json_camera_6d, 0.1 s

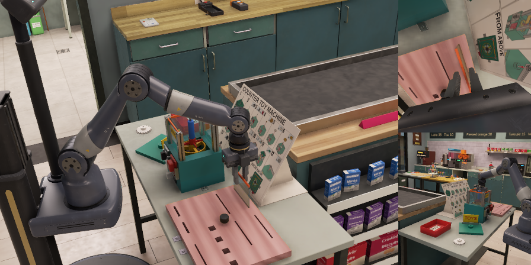R 139 156 1564, 7 87 49, 93 -23 28, 22. Base. Camera 1805, -7 -87 -50
{"arm": {"position": [0.139, 0.156, 1.564], "rotation": [-0.354, -0.439, 0.826, 0.933, -0.231, 0.276], "gripper": 0.022}, "base": [0.000, 0.000, 0.000]}

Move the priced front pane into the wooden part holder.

{"arm": {"position": [0.139, 0.152, 1.562], "rotation": [-0.354, -0.438, 0.826, 0.933, -0.232, 0.276], "gripper": 0.022}, "base": [0.000, 0.000, 0.000]}
